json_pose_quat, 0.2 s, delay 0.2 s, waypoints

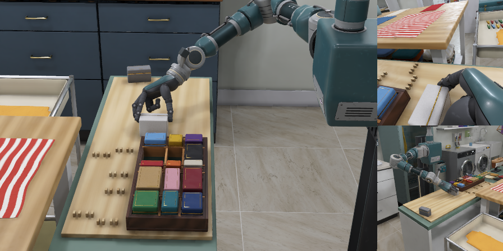R 532 -186 860, 0 72 -70, 100 0 0, 78, tips 16 1 126, 23 96 127, 6 92 126, -9 40 58, -21 41 53. Base. Camera 411 1326 1647, 1 -88 -47, -100 -2 1
{"arm": {"position": [0.532, -0.186, 0.860], "rotation": [0.274, -0.653, -0.650, -0.275], "gripper": 0.078, "thumb": [0.016, 0.001, 0.126], "index": [0.023, 0.096, 0.127], "middle": [0.006, 0.092, 0.126], "ring": [-0.009, 0.040, 0.058], "little": [-0.021, 0.041, 0.053]}, "base": [0.000, 0.000, 0.000]}

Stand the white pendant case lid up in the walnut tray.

{"arm": {"position": [0.532, -0.185, 0.886], "gripper": 0.064, "thumb": [0.015, 0.017, 0.127], "index": [0.023, 0.093, 0.128], "middle": [0.006, 0.079, 0.125], "ring": [-0.010, 0.041, 0.057], "little": [-0.021, 0.041, 0.052]}, "base": [0.000, 0.001, 0.000]}
